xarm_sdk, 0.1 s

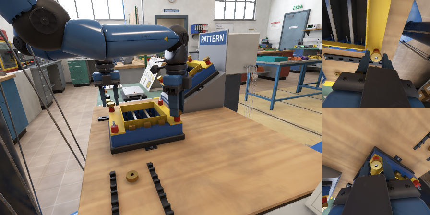R 509 9 106, 1 0 -100, -56 -83 0, 37. L 267 151 106, 0 -1 -100, -99 -16 0, 37. Base. Camera 410 -526 313, 8 94 -34, 99 -10 -4
right.set_servo_cartesian([509.0, 9.0, 105.8, -179.8, -0.3, -33.9])
right.set_gripper_position(333)
left.set_servo_cartesian([266.6, 150.9, 105.9, -179.8, -0.5, -80.5])
left.set_gripper_position(339)
base.move(0.0, 0.0, 0.0)

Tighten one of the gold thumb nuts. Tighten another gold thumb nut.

right.set_servo_cartesian([509.2, 9.3, 106.4, -180.2, -0.1, -4.7])
left.set_servo_cartesian([266.5, 150.5, 106.2, -180.2, -0.3, -51.5])
